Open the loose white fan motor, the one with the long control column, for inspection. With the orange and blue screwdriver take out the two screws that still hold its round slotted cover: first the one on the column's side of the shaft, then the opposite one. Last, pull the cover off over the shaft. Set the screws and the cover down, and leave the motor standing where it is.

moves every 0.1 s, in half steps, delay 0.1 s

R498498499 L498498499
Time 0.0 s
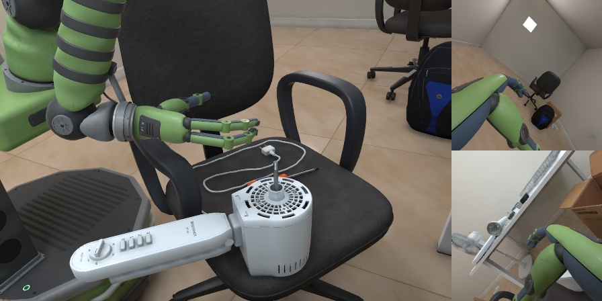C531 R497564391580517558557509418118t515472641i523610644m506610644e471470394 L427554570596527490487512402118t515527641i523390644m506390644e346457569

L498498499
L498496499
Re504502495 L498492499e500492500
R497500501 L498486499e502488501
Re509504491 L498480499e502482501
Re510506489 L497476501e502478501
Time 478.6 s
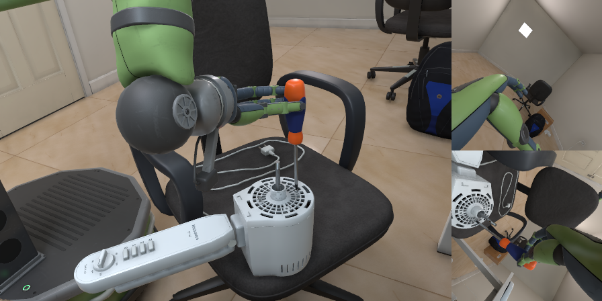C531 R524554374592515537461524589021t525549645i522587645m505582647e478459384 L427491570596527490487512402118t515527641i523390644m506390644e346395570

hold
R499508502496500500500
R498504504496504500500
R500500504496510500500
R499496506497514501500
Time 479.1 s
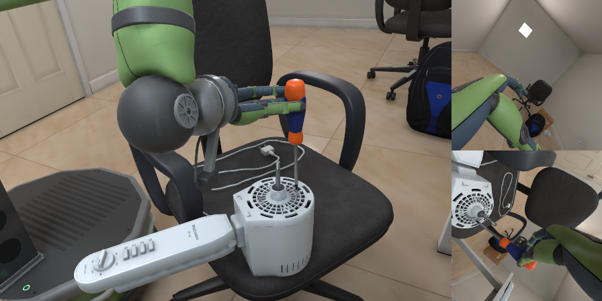C531 R524554374592515536461525589021t526549645i522587645m505582647e478458384 L427491570596527490487512402118t515527641i523390644m506390644e346395570

R499490506
R499484506497510501500
R494482508497530501500
R489484514498558499500
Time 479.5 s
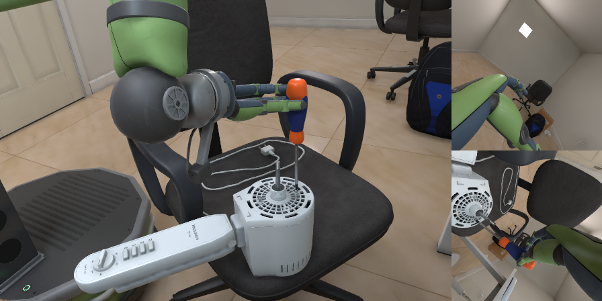C531 R524553374594516530467525591020t527549645i523587645m505582647e479455385 L428491569596527490487512402118t515527641i523390644m506390644e346395570

R481490524500588500500
R479494530500608500500
R481498535499612502500
R482500536501610503500e506466516
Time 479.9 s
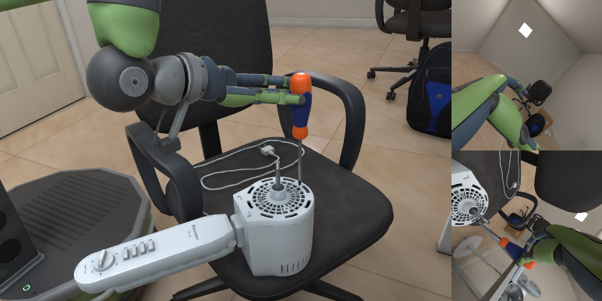C531 R524551375598515491505526597020t527549645i524587645m506582647e480445387 L427491570596527490487512402118t515527641i523390644m506390644e346395570

R487500536501606503500e509480518
R492500534502602501500e515494520
R498498532499600502500e524504532
R503498530499598502500e530512539
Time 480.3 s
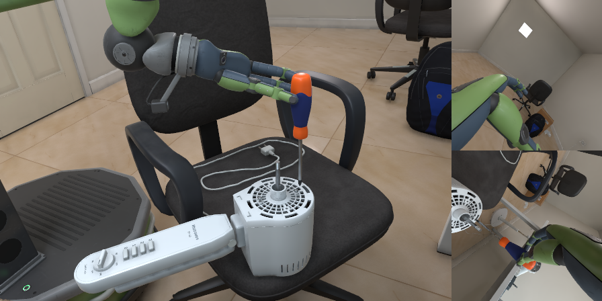C531 R521551377580515442553525581020t527549645i524587645m506582647e481440390 L428491570596527490487512402118t515527641i523390644m506390644e346395570

R507498530500600500500e533520543
R511498528500600500500e531526542
R516500526501600498500e531532542
R517504524501594498500e528540538
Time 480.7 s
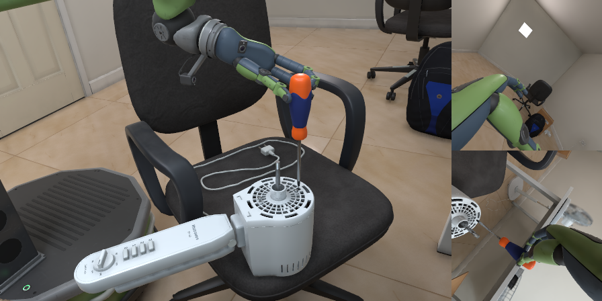C531 R520551380533516407590526536020t527549645i524587645m506582647e486442396 L428491570596527490487512402118t515527641i523390644m506390644e346395570

R512506517503566499500e517536524
R505508509502534501500
R497506501500508500500
R496504498501494498500
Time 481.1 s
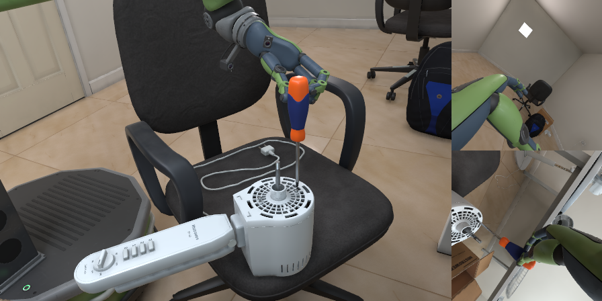C531 R520552383495516401597526499020t527549645i524587645m506582647e489447400 L428492570596527490487512402118t515527641i523390644m506390644e346395570

R496504498
R498504499
hold
R498502499500500500500
